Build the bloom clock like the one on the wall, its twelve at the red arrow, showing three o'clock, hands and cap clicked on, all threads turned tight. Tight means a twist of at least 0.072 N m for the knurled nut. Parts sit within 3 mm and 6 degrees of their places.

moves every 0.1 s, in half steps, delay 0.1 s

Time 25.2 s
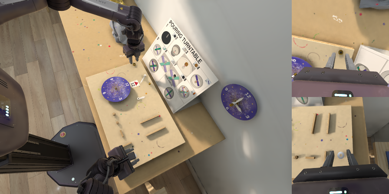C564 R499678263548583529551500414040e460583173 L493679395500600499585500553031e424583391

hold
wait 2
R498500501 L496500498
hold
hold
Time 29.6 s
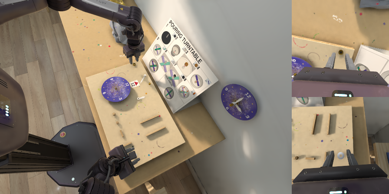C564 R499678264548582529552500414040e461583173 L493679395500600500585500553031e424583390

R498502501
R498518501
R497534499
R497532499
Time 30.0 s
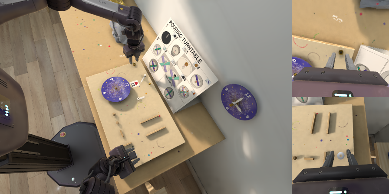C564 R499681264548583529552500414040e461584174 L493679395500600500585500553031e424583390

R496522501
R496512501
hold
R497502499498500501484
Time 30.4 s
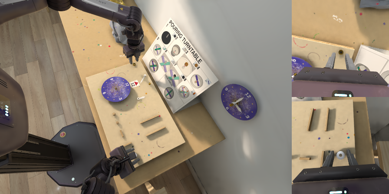C564 R499685264549582529552500414040e463586175 L493679395500600500585500553031e424583390

hold
hold
hold
hold
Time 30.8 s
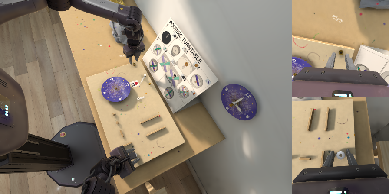C564 R499685264548583529552500414031e463586176 L493679395500600500585500553031e424583390

hold
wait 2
R497478499
R497452499
R498428504
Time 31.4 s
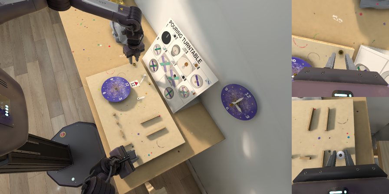C564 R499684264548583529552500414025e463586175 L493679395500600500585500553031e424583390

R493422514500498500500
R482442550499496498500
R471472583499492498500e573524560
R468490604500490500500e593532588
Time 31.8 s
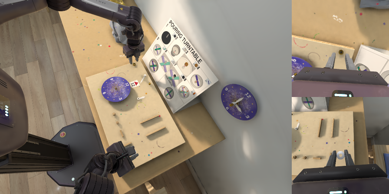C564 R498669268548583530553500415025e462583174 L493679395500600500585500553031e424583390

R467498607498490501500
R463500608498490501500
R459498605500490500500
R460498604500490500500
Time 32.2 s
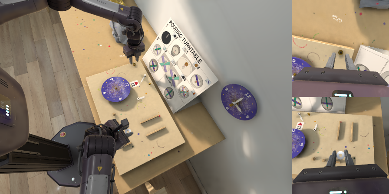C564 R491669292545583533560499420025e481591196 L493680395500600500585500553031e424583390

R460498604500490500500
R462498606500490500500e528522625
R463498605500490500500
R463498605500490500500
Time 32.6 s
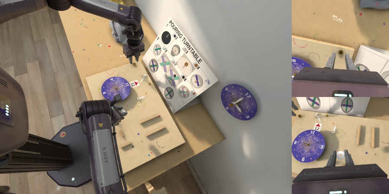C564 R483669315542583536565500424025e489598223 L493679395500600500585500553031e424583391

R460500604500490500500
R462498603502488499500
R464498599502488499500
R472508578502492499500
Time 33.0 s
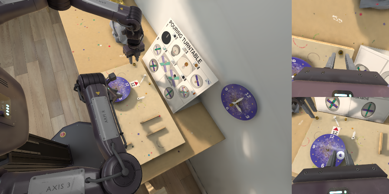C564 R475669338540583539571499430025e488601248 L493679395500600500585500553031e424583391

R479518552
R489524524501498502500
R497522502
R500514493
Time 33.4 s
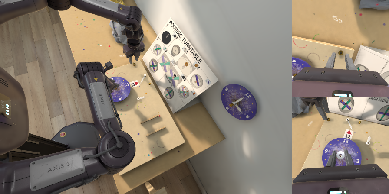C564 R471672351538583541574499433025e484603259 L493680395500600499585500553031e424583391

hold
hold
hold
R499498498
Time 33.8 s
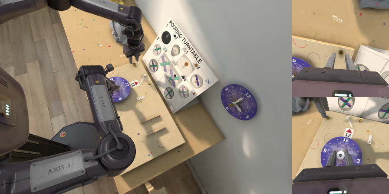C564 R471674351538583541574500433025e485603258 L493679395500600500585500553031e424583391

hold
R499498496
hold
hold
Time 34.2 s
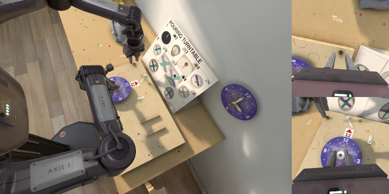C564 R471674351538583541574500433025e485603258 L493679395500600499585500553031e424583391

hold
R499506496
R499512496
R499516496
R501514497
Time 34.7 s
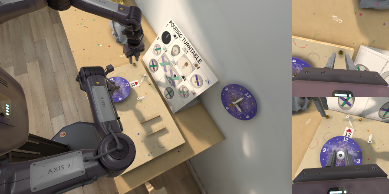C564 R471676350538583541574500433025e485604257 L493679395500600499585500553031e424583391

R501508497
R498504497
R498508497
R499510498
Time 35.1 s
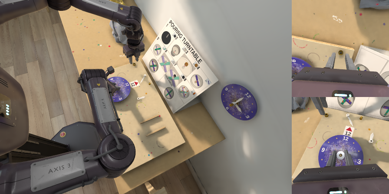C564 R471678350538583541574500433025e484604257 L493679395500600499585500553031e424583391

R499506498
hold
hold
hold
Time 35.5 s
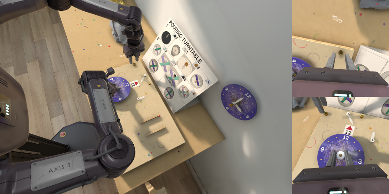C564 R471680350538583541574500433025e484605257 L493679395500600499585500553031e424583391

R499498498502500499514
hold
hold
hold
hold
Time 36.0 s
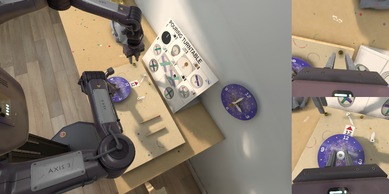C564 R471680350538583542574500433029e484605257 L493679395500600499585500553031e424583391

hold
hold
hold
R499476496 L499516498
R499454496 L499532498
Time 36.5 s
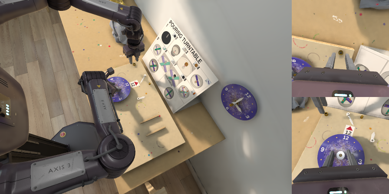C564 R471680350538583542574500433039e484605257 L493680395500600499585500553031e424583391

R504438488 L498532497
R509434473500504500500 L501520497502498499500
R522454438499510498500 L498510497
R534480406499514498500 L498500497500500500478
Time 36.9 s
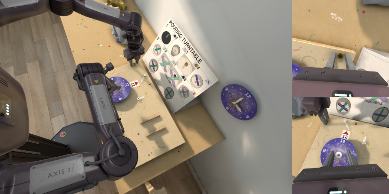C564 R473667346539582541573500431039e486602255 L493686395500600500584500554031e425587389

R542494392502516499500 L498496497
R543496391502516499500
R542496392501516497500
R540496393501516497500
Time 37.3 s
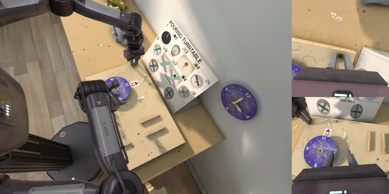C564 R482665323544582537564500423039e490600236 L493686395500600500584500554019e425587388

R540496393501516497500e490474389
R540496393501516497500e481468386
R541496395501516497500
R541496395501516497500
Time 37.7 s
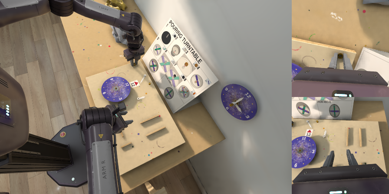C564 R491665300550581532555499416039e487595212 L493686395500600500584500554018e425587388

R539496398502514499500
R535496408503514498500
R526496430502510496500
R516496454501506497500
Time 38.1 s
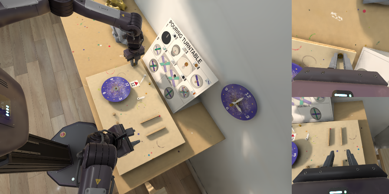C564 R500664279554579527545500411039e475588187 L493686395500600500584500554018e425587388

R507498478
hold
hold
hold
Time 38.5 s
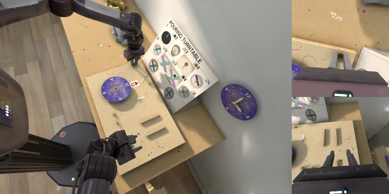C564 R502664275555579527544500410039e469585181 L493686395500600500584500554018e426587388

hold
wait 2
R497500502
hold
hold
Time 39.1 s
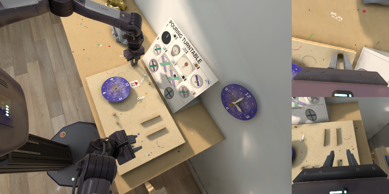C564 R502664275555579527544500410039e469586181 L493686395500600500584500554018e425587388

hold
L496476498
L496452498
L493430497
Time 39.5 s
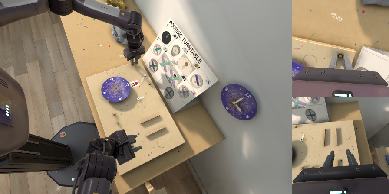C564 R502664275555579527544500410039e470586181 L494683395500600500584500554018e425586389

L490424488e490452514
Re505498504 L474444457500496500500e481454519
L458470425500494500500e477462520
L451490410500494500500e481482515
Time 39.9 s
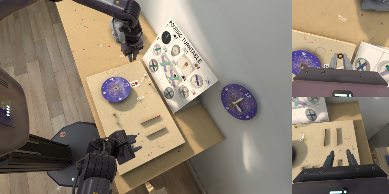C564 R502664275555579527544500410039e470586181 L490670388500600500583500555018e421577394

L448498405500494500500e486496511
L450500404498494501500e494494506
L451498406498494501500e506488494
L451500406500494500500e511494491
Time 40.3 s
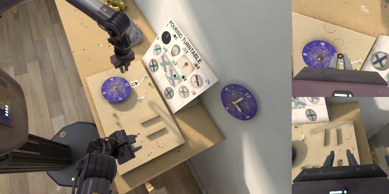C564 R501664275555579527544500410039e470585181 L479669368500600500581500559018e417573397

L450502408500494500500
R497498499 L459510426
L473518451498498501500
L485524477
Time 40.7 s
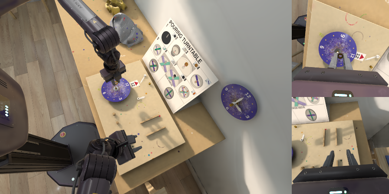C564 R501664275555579527544500410039e470585181 L470671350500600501579500562018e419574395

L494524494
L498514501
hold
hold
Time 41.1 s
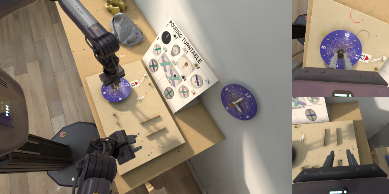C564 R502664275555579527544500410039e470585181 L470675348500600500578500562018e420576394

L497506502
L498516504
L499518503
L498514501
L498510501
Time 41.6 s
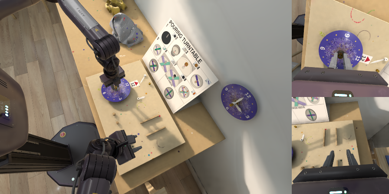C564 R501664275555579527544500410039e470585181 L470678348500600500578500562018e420578394

L498506501
hold
L497502499
L497502499
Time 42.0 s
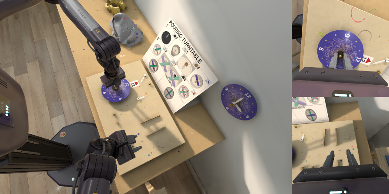C564 R501664275555579527544500410039e470585181 L470680349500600500578500562018e421579394

hold
hold
L497502499500546500500e506484494
L497502499500592500500
L497502499502610499500
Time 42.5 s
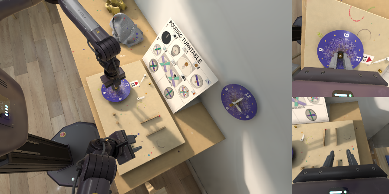C564 R501664275555579527544500410039e470585181 L470680349500600500586500551018e421578393

L496502501499610498500
L496502501500610500500e511472488
L496502501500612500500
L496502501500612500500
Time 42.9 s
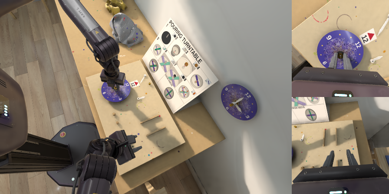C564 R501664275555579527544500410039e470585181 L470680348500600500596500471018e423572392

L496502501500610500500
L496502501502610499500e512468482
L497502502502612499500e510484486
L497500502501612502500e504496495
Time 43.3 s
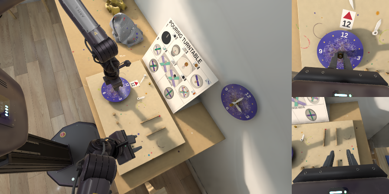C564 R501664275555579527544500410039e470585181 L470680348501600500543500410018e425566389

L497500502501610502500e502504499
L497502502500610500500e502504499
L496502501500610500500e502500499
L496500501502612499500e504498495
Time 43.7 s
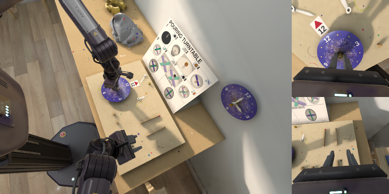C564 R502664275555579527544500410039e470585181 L470680348501600500461500408018e425565389

L497500499500612500500e504496495
L498502501500612500500e502502499
L498502501500610500500e503504498
L498500501500610500500e502504499
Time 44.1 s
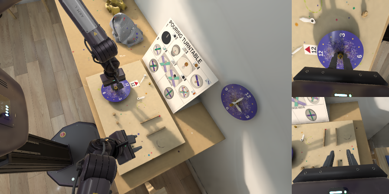C564 R502664275555579527544500410039e470585181 L470680348500600500405500468018e425564388

L498500501502606499500
L498500501502588499500
L498500501500564500500
L497500499500534500500
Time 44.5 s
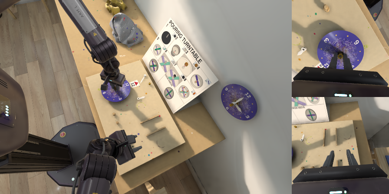C564 R501664275555579527544500410039e470585181 L470680349501600500409500542018e426562387

hold
hold
L497500502500500500510
hold
hold
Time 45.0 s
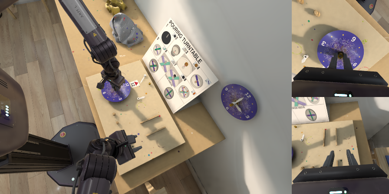C564 R501664275555579527544500410039e470585181 L470680348500600500417500555018e427561386

hold
hold
L497500499
L497500499500492500500
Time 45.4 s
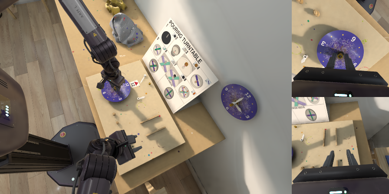C564 R501664275555579527544500410039e470585181 L470680349500600500417500555028e427561386

L497498499500452500500
L498498501499410498500
L498500501499392498500
L497500502500388500500
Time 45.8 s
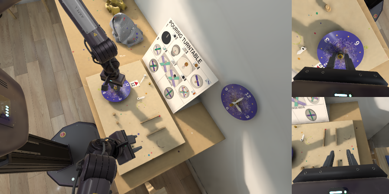C564 R502664275555579527544500410039e470585181 L470680348501600500403501523028e426564388

L497498502498388501500
L498498501500388500500
L497498499500388500500
L497500499499388498500
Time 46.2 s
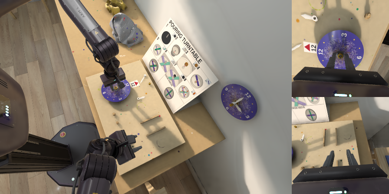C564 R501664275555579527544500410039e470585181 L470680349500600500418500442028e423571392

L498500501499388498500e495522508
L497498502500388500500
L497498499500388500500
L497500499500386500500
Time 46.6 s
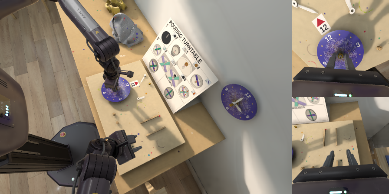C564 R501664275555579527544500410039e470585181 L470680349501600500489500401028e421577394

L498498501500388500500
L498498501500388500500
L497500499500388500500e497520499
L497500499499388498500
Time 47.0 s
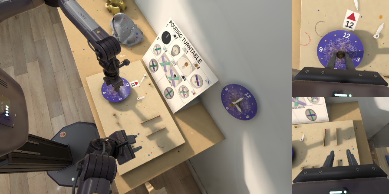C564 R501664275555579527544500410039e470585181 L470680349500600500568500427028e419583395

L498498501499388498500e498504501
L496498501498388501500
L498496501500388500500e505496497
L498500501500386500500e505496497
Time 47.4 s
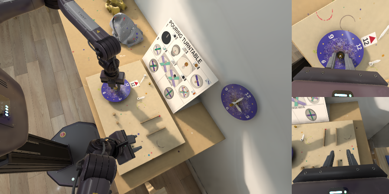C564 R501664275555579527544500410039e470585181 L470680348501600500600499502028e418585395

L500498500500386500500e503498498
L496500501498388501500e502498499
L497498499500388500500
L496498501500392500500e502498499
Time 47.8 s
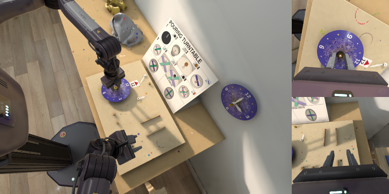C564 R502664275555579527544500410039e470585181 L470680348500600500564500577028e419585395

L497500499499412498500
L500498500499436498482
L496500501500466500500
L498498501500488500500
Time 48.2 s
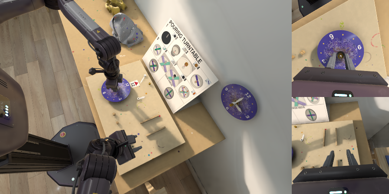C564 R501664275555579527544500410039e470585181 L470680348501600500503500600028e418586395

hold
hold
hold
L496500501500510500500
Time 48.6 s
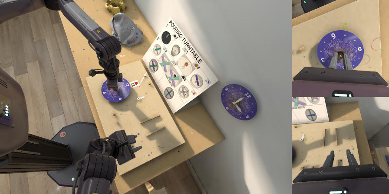C564 R501664275555579527544500410039e470585181 L470680348501600500497500600018e418586395

L496500501500548500500e506482498
L498500501500588500500
L498500501500608500500
L497500499500612500500
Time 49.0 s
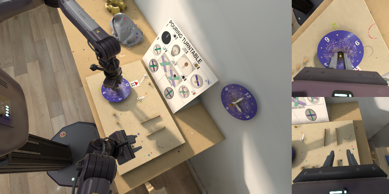C564 R501664275555579527544500410039e470585181 L470680349500600500541500591018e419583395

L497500499502614499500e512474492
L497500499502612499500
L497500499500612500500
L497500499500612500500e512474490
